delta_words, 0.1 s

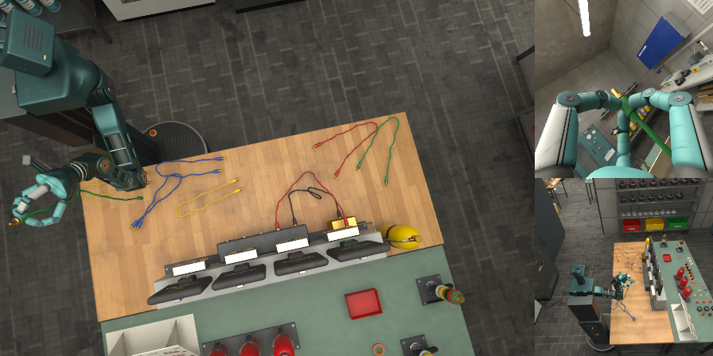R -615 751 3, -49 -36 -79, -37 91 -19, 14, tips 0 -12 133, 14 8 137, -15 9 137. Base. Camera 1482, 0 99 14, 100 0 0

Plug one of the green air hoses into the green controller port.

R right 0 close 14t500500501i488496491m513495490
